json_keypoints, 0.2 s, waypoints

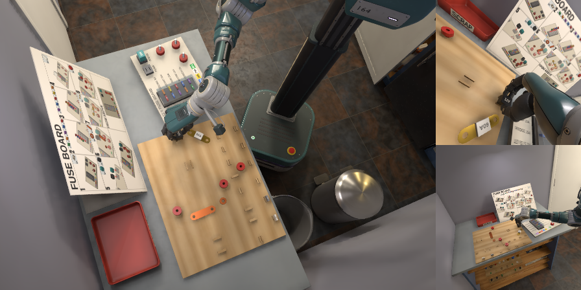R 465 -399 40, 3 -4 -100, 65 -76 5, 18, tips 15 30 124, 24 62 125, 6 62 125, -10 40 65, -21 39 59. Base. Camera 796 -244 1045, -32 -2 -95, -31 95 8
{"arm": {"points": [461.6, -394.4, 159.5, 453.3, -384.9, 38.7, 477.6, -413.7, 40.6], "thumb": [15.1, 29.6, 123.7], "index": [23.7, 62.3, 125.1], "middle": [6.0, 62.3, 125.1], "ring": [-9.9, 40.3, 64.9], "little": [-21.4, 39.0, 58.7]}, "base": [0.0, 0.0, 0.000]}

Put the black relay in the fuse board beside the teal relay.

{"arm": {"points": [461.5, -394.5, 163.7, 458.4, -391.1, 43.3, 472.3, -407.6, 44.4], "thumb": [19.1, 62.0, 110.8], "index": [20.8, 46.6, 119.5], "middle": [5.3, 47.7, 118.4], "ring": [-9.9, 40.3, 62.6], "little": [-20.8, 38.9, 56.6]}, "base": [0.2, 0.0, 0.000]}
